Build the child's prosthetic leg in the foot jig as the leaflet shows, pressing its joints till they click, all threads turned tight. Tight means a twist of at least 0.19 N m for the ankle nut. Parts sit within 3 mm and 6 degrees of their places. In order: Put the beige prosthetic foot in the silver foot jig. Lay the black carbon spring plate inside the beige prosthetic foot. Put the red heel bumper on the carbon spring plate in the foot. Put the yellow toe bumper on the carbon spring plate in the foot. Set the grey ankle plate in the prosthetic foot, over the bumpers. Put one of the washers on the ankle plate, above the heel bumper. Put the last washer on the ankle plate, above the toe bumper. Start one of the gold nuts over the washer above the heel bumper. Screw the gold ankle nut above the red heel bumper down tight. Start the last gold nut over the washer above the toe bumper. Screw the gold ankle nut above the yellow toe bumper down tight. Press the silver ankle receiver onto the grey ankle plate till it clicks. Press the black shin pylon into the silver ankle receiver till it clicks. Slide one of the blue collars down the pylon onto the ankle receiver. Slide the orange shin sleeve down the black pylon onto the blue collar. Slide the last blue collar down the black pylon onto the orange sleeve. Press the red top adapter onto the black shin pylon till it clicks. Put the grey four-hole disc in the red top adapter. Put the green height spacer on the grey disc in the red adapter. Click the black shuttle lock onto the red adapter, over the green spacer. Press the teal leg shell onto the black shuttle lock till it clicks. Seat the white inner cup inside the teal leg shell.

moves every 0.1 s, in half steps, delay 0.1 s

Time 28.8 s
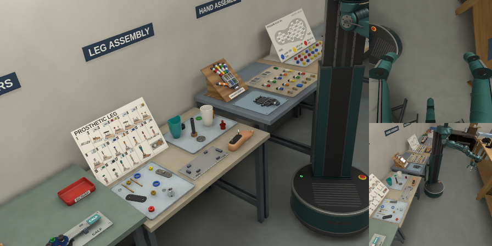C530 R763721544505599491488492401148t500416653i573542653m427542653e728642588

B548499475
B552499474
B556499470
B559498468
R498500498 B563498466
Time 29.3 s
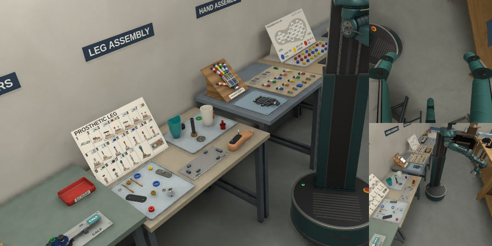C530 R740721509504599491477492403148t500416653i573542653m427542653e710642556

B566498466
B568498464
B570497462
B571497462
B572497463
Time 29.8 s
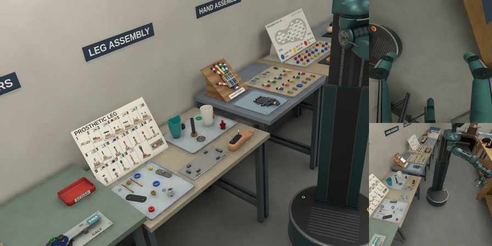C530 R704721468503599490464492407148t500416653i573542653m427542653e682642518

B573497463
B573497462
B572497462
B571497463
B571498464
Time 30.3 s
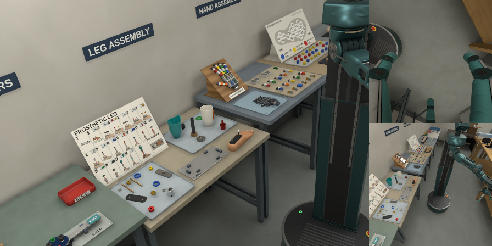C530 R660721430502599490450492414148t500416653i573542653m427542653e646642484

B569498465
B566498464
B564498465
R499498503 B561498468
B558498469
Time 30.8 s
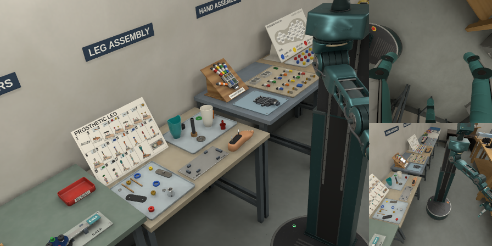C530 R617721402500599490439492421148t500416653i573542653m427542653e610642457

B554498471
B549498474
B545498477
B541499480
B536499483
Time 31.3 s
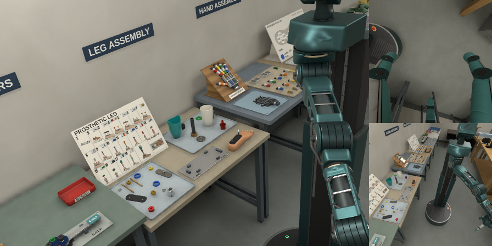C530 R582721385499599490431492428148t500416653i573542653m427542653e581641440

R504498502 B531499485
B525499488
B520499492
B514499494
B508499496
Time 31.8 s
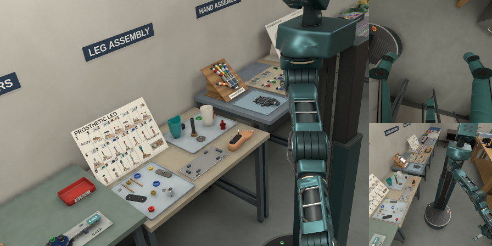C530 R565721378499599490428492431148t500416653i573542653m427542653e566641433

hold
B501499494
B501499487
B503499479
R496502499 B504499472
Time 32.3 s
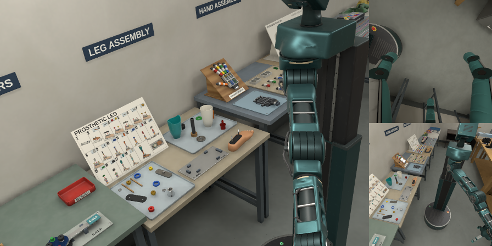C530 R560721379498599490426492433148t500416653i573542653m427542653e562641433

B505499467
B505499461
R499498502 B506499456
B507499450
B508499444
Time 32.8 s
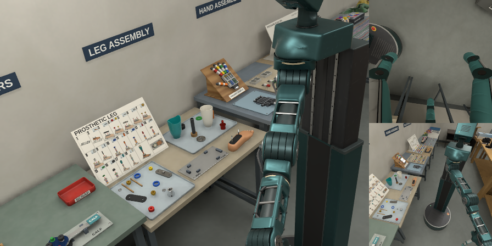C530 R533721385497599490416492446148t500416653i573542653m427542653e545642439

B509499440
R497500501 B509499435
B510499431
R499500502 B510499427
B510499425
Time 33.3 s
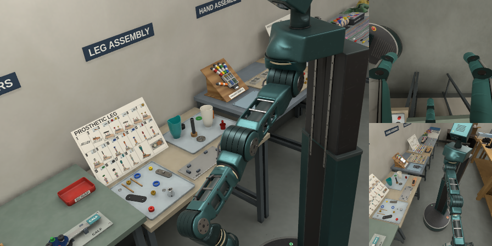C530 R493721404494599491405492469148t500416653i573542653m427542653e519642453

B511498422
B511498419
B511498419
B511498419
B511498419
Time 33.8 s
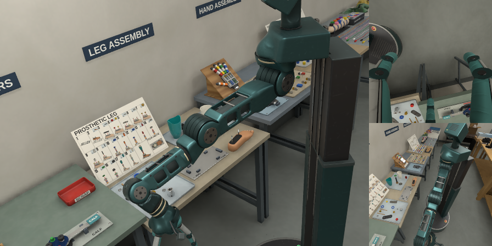C530 R454721439492599494400492500148t500416653i573542653m427542653e493642478

B511498420
B511498421
B510498423
B509498426
B509498428
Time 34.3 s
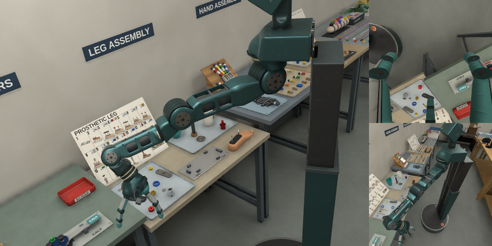C530 R428721484490599496405492530148t500416653i573542653m427542653e478642509

B509498432
B509498436
B508498441
B506498447
R501498497 B505498453
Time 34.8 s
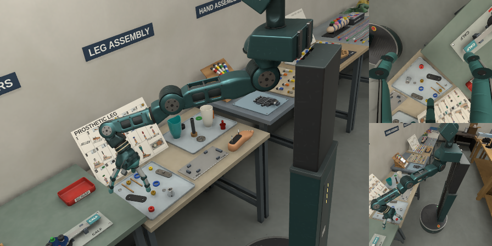C530 R418721523490599498415492552148t500416653i573542653m427542653e472642536

R503498496 B505498457
B504498463
B503498470
B502498477
R500500497 B501498484
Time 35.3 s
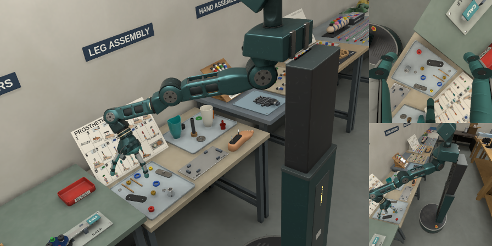C530 R417721544490599500422492562148t500416653i573542653m427542653e472642550

B500498491
hold
hold
hold
B500500500
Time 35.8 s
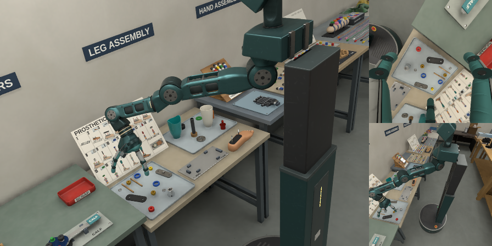C530 R417721545490599500423492563148t500416653i573542653m427542653e472642551

R500500503
R494504509498498504500
R489508521497494510500
R481512537496490515500
R474516552496486521500
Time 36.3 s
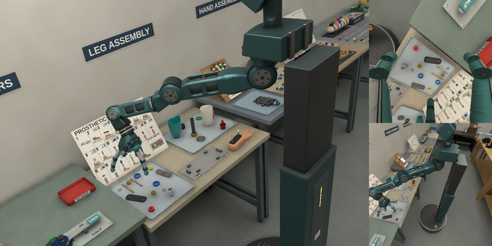C530 R414722550483599498421488560148t500416653i573542653m427542653e473643554

R471522565494482525500e519552541
R471522577496478531500e522566549
R477524588498474534500e529562551
R484520598501470537500e534560555
R499520604503468538500e539568558
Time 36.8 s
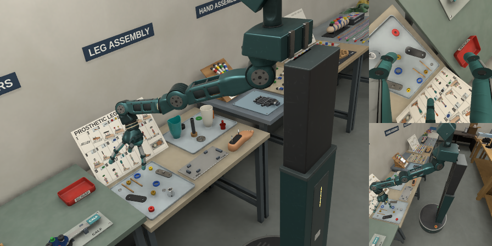C530 R407728572457589488416465542148t500416653i573542653m427542653e479658567

R510518606506466538500e547570555
R524518605509462536500
R540516603515462534500
R555514596519462531500
R568514586519462525500
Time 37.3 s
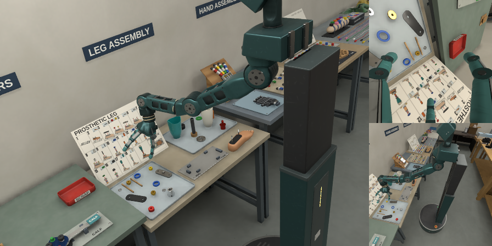C530 R415732600437574477423436507148t500416653i573542653m427542653e495677580

R575512579521464521500
R578512566522466519500
R577512555521470514500
R575512546519472508500
R568510536518476507500
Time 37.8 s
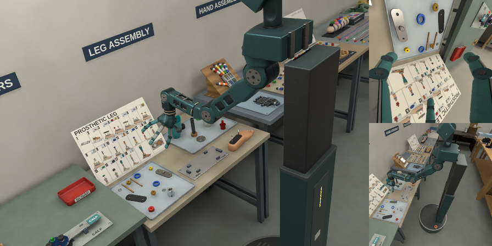C530 R436735617434569470437427472148t500416653i573542653m427542653e511690585

R556510528515482504500
R543508517511488502500
R528504511508492501500
R512502506503496500500
hold
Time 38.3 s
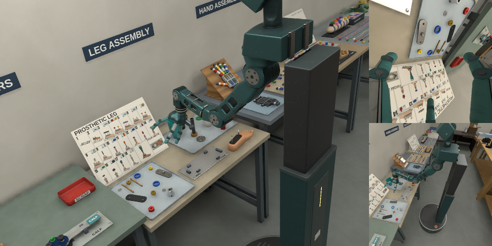C530 R447737622436570469443429458148t500416653i573542653m427542653e518695585

hold
hold
hold
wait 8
R514502505504496499500t500503500i498499500m502499500
R530504513509494496500t500508500i493496500m507496500
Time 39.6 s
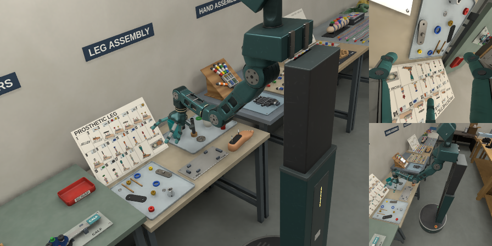C530 R448737622436571469443430457148t500417653i572542653m428542653e518695585

R553508523515488494500t500512500i490494500m510494500
R574512532520484490500t500510500i490494500m510495500
R588514536523480487500t500508500i491495500m509495500
R589514538525478486500t500505500i491495500m509495500
R590514539525478486500t500505500i497498500m503498500
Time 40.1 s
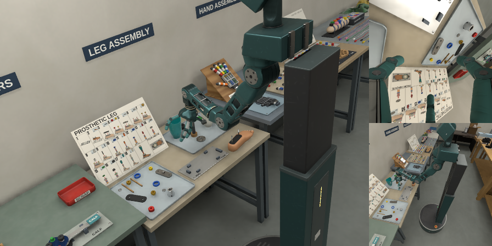C530 R468741631448582475446446436117t500432653i557533653m442533653e527700583

R590516539525478486500t500506500i497498500m503498500
R589516538522476486500t500500501i495497500m505497500
R589516538521476484500t500515501i474485498m526485498
R590514539521476484500t500501500i499499500m501499500
R589514538521476484500t500500499i503502500m497502500
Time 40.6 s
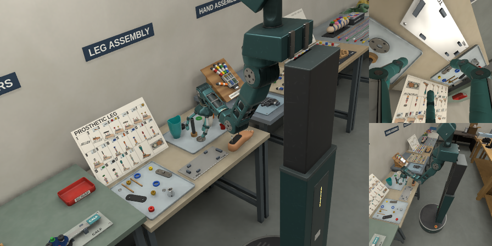C530 R493745642465592483457468416085t500443654i541524653m459524653e536705581

R589516538519474483500t500496499i512507500m488507500
R589516538517474482500
R590516539517474482500
R590516539517474482500
R589516538514474482500
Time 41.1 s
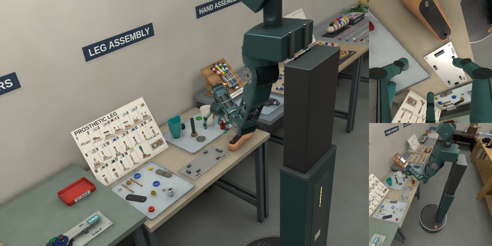C530 R519750653484598493476489404106t500439653i553531653m447531653e544707580

R586516537513474480500
R578514534511476482500
R566510528509480486500
R546508521507486490500
R527506512504492495500
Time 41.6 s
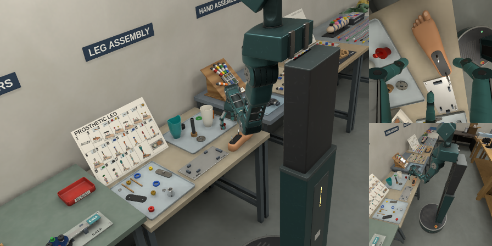C530 R539753662499600500495500400106t500439653i553531653m447531653e550707581

R512502503500496497500
hold
hold
hold
hold
R499512498502502499500
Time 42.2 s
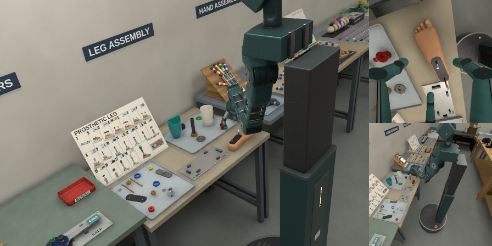C530 R540753663500600500497500400106t500439653i553531653m447531653e550707581

R499526498502504499500
R499538498500504500500
R499544498
R499546498
R500546500
